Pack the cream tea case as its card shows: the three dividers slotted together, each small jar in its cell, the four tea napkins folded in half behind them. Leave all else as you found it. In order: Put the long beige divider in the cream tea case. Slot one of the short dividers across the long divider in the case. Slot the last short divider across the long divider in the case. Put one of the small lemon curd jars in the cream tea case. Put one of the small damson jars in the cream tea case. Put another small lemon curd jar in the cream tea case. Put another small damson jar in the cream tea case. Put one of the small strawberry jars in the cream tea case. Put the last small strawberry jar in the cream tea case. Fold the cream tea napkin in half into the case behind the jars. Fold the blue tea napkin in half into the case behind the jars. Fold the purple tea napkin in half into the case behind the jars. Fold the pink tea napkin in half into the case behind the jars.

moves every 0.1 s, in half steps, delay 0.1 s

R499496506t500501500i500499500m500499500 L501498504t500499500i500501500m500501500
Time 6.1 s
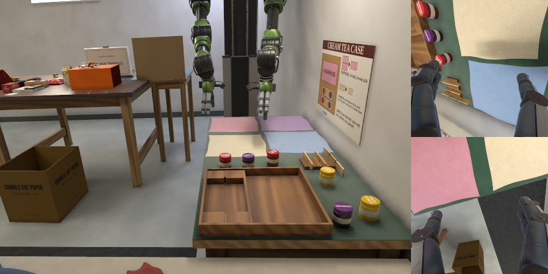C521 R499590586500600500476500403126t500425646i512574647m488574647e493505651 L559588548488588454521548585126t500575645i512426647m488426647e583525643

R497496505498498498500t500509500i500491500m500491500 L497496503500502500500t500491500i500509500m500509500
R492498502495498497500t500512500i500488500m500488500 L491494504498506500500t500488500i500512500m500512500
R485498497493494495500t500511500i500489500m500489500 L482490504496512501500t500489500i500511500m500511500
R478498494490492492500t500510499i500490499m500490499 L477488505495518503500t500489500i500511500m500511500
R469496490486488491500t500511500i500489500m500489500 L469484507495524503500t500489500i500511500m500511500
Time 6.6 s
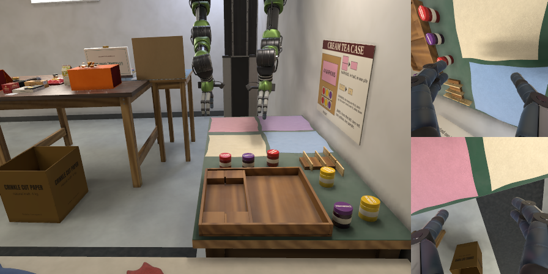C521 R498590585502600498478498403106t500438646i512561647m488561647e492506652 L557587548486587453525549584107t500563646i512439647m488439647e582525643

R463498487483486489500t500511500i500489500m500489500 L463480508493530504500t500489500i500511500m500511500
R456498485479482488500t500512500i500488500m500488500 L455476510493536504500t500489500i500511500m500511500
R447496483477480487500t500511500i500489500m500489500 L450474513491542504500t500489500i500511500m500511500
R444492485475476487500t500511500i500489500m500489500 L446470516489546504500t500489500i500511500m500511500
R440490486475476487500t500511500i500488500m500488500 L445470520488546502500t500489500i500511500m500511500
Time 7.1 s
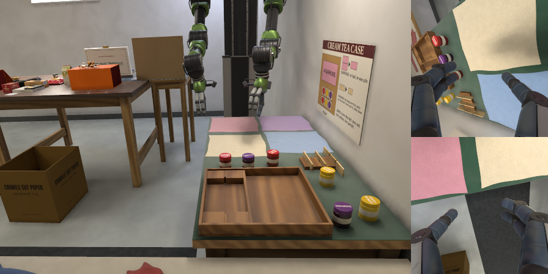C521 R490590581511598486488488402072t500455646i512544647m488544647e487512656 L549583549473585454541553574073t500546646i512455647m488455647e581526645

R441488492473474489500t500512500i500488500m500488500 L446470524488548502500t500489500i500512500m500512500
R440486494473474489500t500512500i500488500m500488500 L446470526490548502500t500488500i500512500m500512500
R439486501474474491500t500512500i500488500m500488500 L449470527490548502500t500488500i500512500m500512500
R440484505476474493500t500503500i500499500m500499500 L451468529490548500500t500491500
R439482509476474495500t500508498i500494499m500494499 L454470532490548500500t500493498i500506499m500506499
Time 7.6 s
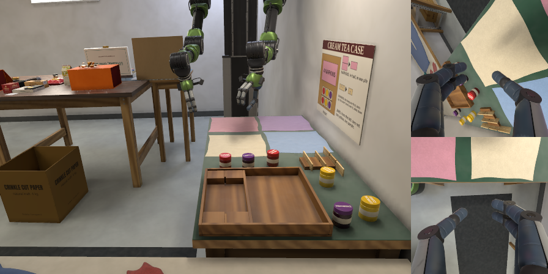C521 R477587579523593471505469405037t500472646i512527647m488527647e480520664 L537577554456580460563559550037t500527646i512473647m488473647e579529649

R439482513477472497500t500505500i500495500m500495500 L456470534490548500500t500496500i500504500m500504500
R440480517477472499500t500505500 L458472535489548498500t500494498i500505499m500505499
R441480521478472501500t500501500i500498500m500498500 L459472537489546498500t500486496i500510497m500510497
R440478527478472501500t500511497i500492498m500492498 L461472539489546498500t500497499i500503499m500503499
R441478531478472503500t500501500i500498500m500498500 L464472540489546498500t500492498i500507498m500507498
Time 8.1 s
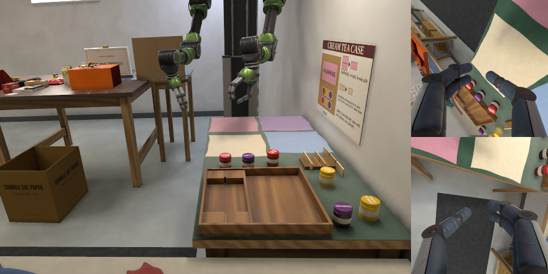C521 R466584581530588463521456413028t500477645i512522647m488522647e475525670 L529572560446579469575561525018t500516643i512482645m488482645e577531652

R442478537480472504500t500506499i500495499m500495499 L468474542489548496500t500507503i500497502m500497502
R443476539481470506500t500495502i500502501m500502501 L468474544489548496500
R444476543483470506500 L473474545489548494500
R444476547483470508500t500496501 L475474544489546494500
R447476550483472508500 L477476546489546494500
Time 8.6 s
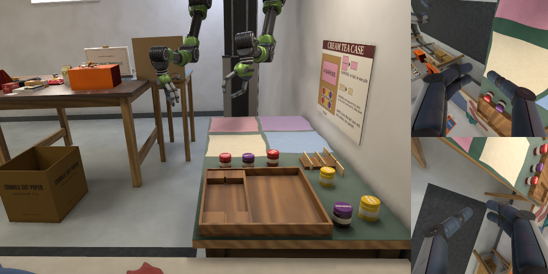C521 R455579588536583458538446425024t500479646i512520647m488520647e472531678 L522567568440578482580560495025t500522646i512480647m488480647e576533656

R448476556486472509500 L479476545489546494500
R449476560486472511500 L483476545488546492500
R450476562488470513500 L485476546488546492500
R451478566489470515500 L487478546488546490500
R453476567491470514500 L490478547488546490500
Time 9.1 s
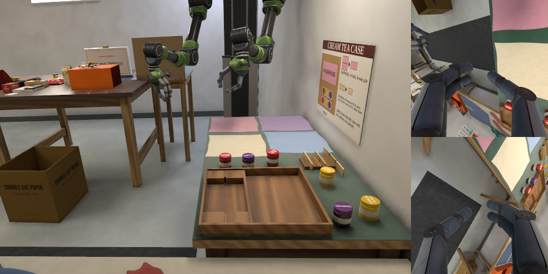C521 R444575599539581457556442441025t500478646i512521647m488521647e470536687 L518562577441580495577554465025t500522646i512480647m488480647e575535659

R454476573491472516500 L491478545488544490500
R457476575493472516500 L495480546488544490500
R457476579494472518500 L497480546489544488500
R460476580495472517500 L499480545489544488500
R461476584496472519500 L501480543487544488500
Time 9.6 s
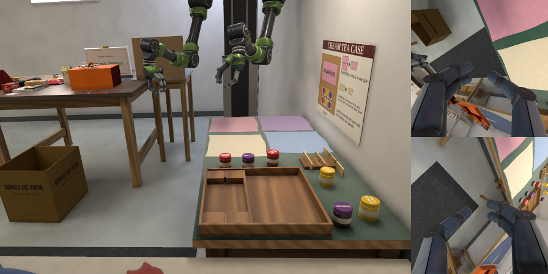C521 R434570615538584461574447458025t500478646i512521647m488521647e470541698 L516558587448585507564544437025t500522646i512480647m488480647e574537664

R463476586498474519500 L504480540487544488500
R466476589500474520500 L506480540487544486500
R466474591502474520500 L508480539487542486500
R468474593505474522500 L510480539486542484500
R469472594505474522500 L512480536486542484500
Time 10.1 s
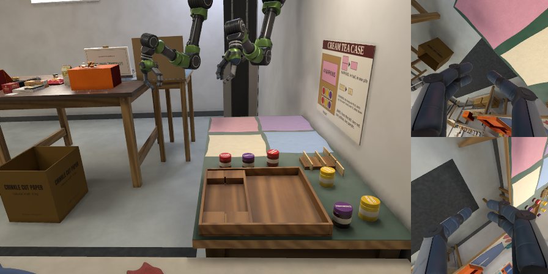C521 R427566630534588467585456472025t500478646i512521647m488521647e471544706 L517555594458590512547533418025t500522646i512480647m488480647e574538666

R471472596505476523500 L512478536486542484500
R474472598507476523500 L513480534486542484500
R476470601509478523500 L515480534486540484500
R481470602511478522500 L519480531484540483500
R483468604513478522500 L518478529484540483500
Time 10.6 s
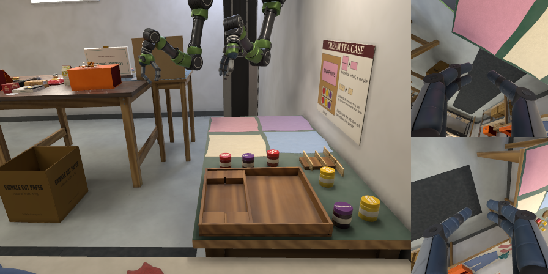C521 R420560650525594475595471485025t500478646i512521647m488521647e475546714 L519551601472595513525521405025t500522646i512480647m488480647e574539670

R483468604513478524500 L520478528484540483500
R485466605515478523500 L522476526486538481500
R490464606517480523500 L522476526486538481500
R493464602517482521500 L521476524486536481500
R496466595519484521500 L521478520486534483500
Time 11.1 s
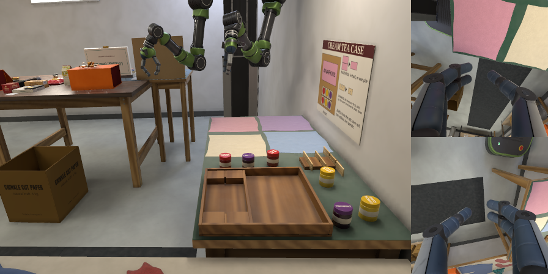C521 R417554671512598487599487498025t500478646i512521647m488521647e480548722 L523547606487599509500509400025t500522646i512480647m488480647e574541673

R497470584516486517500 L518480517486530484500
R499472574515488515500 L517482515489524488500
R502476559513492512500 L515486511492520490500
R502482547510494510500 L512488510492514491500
R503486532 L508492507495510495500
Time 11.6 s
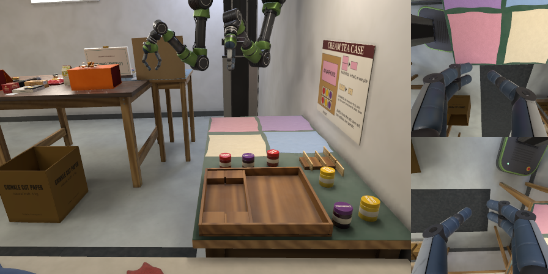C521 R416548687502600498600499506025t500478646i512521647m488521647e485549727 L527543609499600501481501402025t500522646i512480647m488480647e574542676

hold
hold
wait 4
R505498503 L505498503
hold
R505498503 L505498503
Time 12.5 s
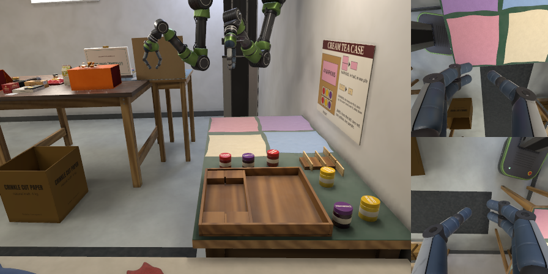C521 R416548689500600500600500507025t500478646i512521647m488521647e486549728 L527542609500600500479500402025t500522646i512480647m488480647e574542677

hold
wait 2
B501496501
B502489504
B504481506
L495498503 B505473509
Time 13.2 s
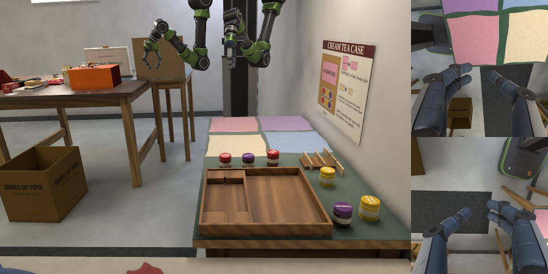C521 R414547688500600500600500507025t500478646i512521647m488521647e482549727 L527542609499600500480500402025t500522646i512480647m488480647e571542677

B506466511
B508460513
B509454514
B510449516
B511445518
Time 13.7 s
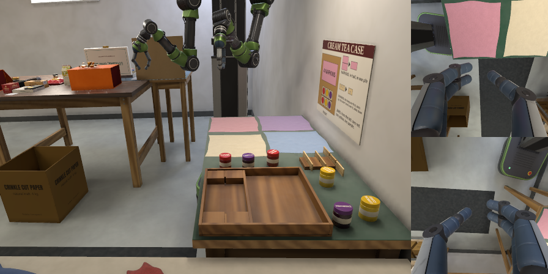C521 R395547683500600500599500512025t500478646i512521647m488521647e460549725 L511542609500600500484500401025t500522646i512480647m488480647e551542679

B512441519
B512438520
B513436521
B513435521
B513435521
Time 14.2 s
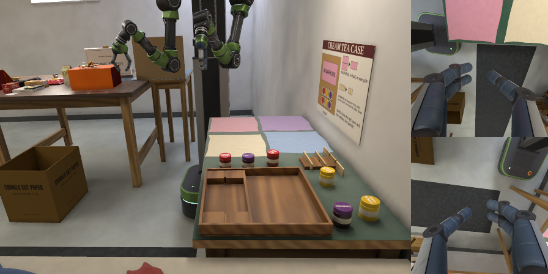C521 R369547674500600500598500518025t500478646i512521647m488521647e434549721 L490542608500600500491500400025t500522646i512480647m488480647e528542680

B513436521
B513437521
B512440520
B511443518
B511447517
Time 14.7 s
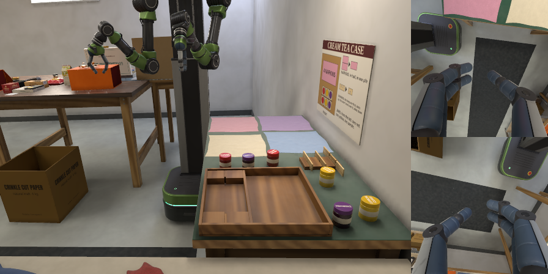C521 R337548660500600500596500527025t500478646i512521647m488521647e396549711 L463542604500600500499500400025t500522646i512480647m488480647e493542680

B510452516
B508458514
B507465511
B506472509
B504478507
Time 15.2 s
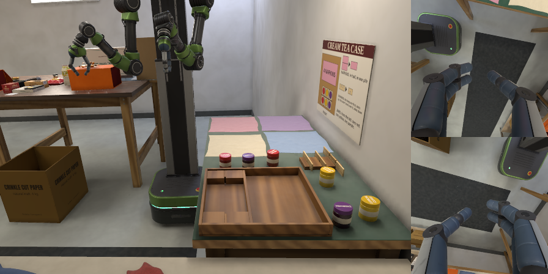C521 R319548651501600500595500531025t500478646i512521647m488521647e378549706 L447542601500600500504500400025t500522646i512480647m488480647e477542678

B502485505
hold
B502498502
B504497504
B508493508
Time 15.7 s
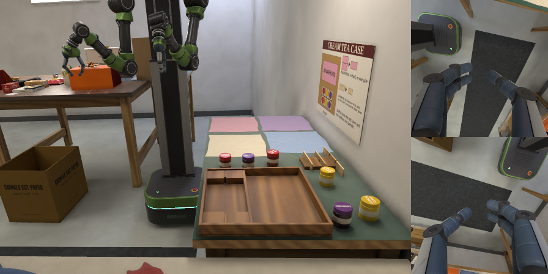C521 R314548648500600500595500533025t500478646i512521647m488521647e372549703 L443542600500600500506500400025t500522646i512480647m488480647e471542677

B511490512
B515487517
B519483521
B522480524
B525478527
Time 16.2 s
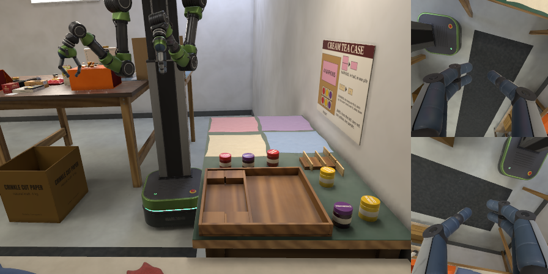C521 R313547633500600500592500538025t500478646i512521647m488521647e366549690 L444542593500600500512500401025t500522646i512480647m488480647e466542671

B529476531
B532473535
B535471538
B538468541
B541466544
